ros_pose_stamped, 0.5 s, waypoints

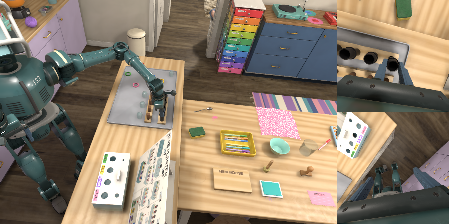R 383 -165 378, 0 0 -100, 0 -100 0, 110. L 460 541 86, 17 12 -98, 61 -79 1, 30. Base. Camera 1055 -180 1084, -42 55 -72, 74 66 7
right_pose: {position: {x: 0.3827, y: -0.1646, z: 0.3778}, orientation: {x: -1.000, y: 0.001, z: 0.000, w: 0.001}}
right_gripper: {position: 0.1100}
left_pose: {position: {x: 0.4596, y: 0.5411, z: 0.0861}, orientation: {x: -0.941, y: -0.322, z: -0.102, w: 0.031}}
left_gripper: {position: 0.0303}
base: {forward: 0.0000, left: 0.0000, turn_left: 0.000}

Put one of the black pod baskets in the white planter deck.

right_pose: {position: {x: 0.3829, y: -0.1647, z: 0.3776}, orientation: {x: -1.000, y: 0.001, z: 0.000, w: 0.001}}
left_pose: {position: {x: 0.5024, y: 0.3722, z: 0.1406}, orientation: {x: -0.973, y: -0.209, z: -0.099, w: 0.019}}
left_gripper: {position: 0.0265}
base: {forward: -0.0002, left: -0.0001, turn_left: 0.000}
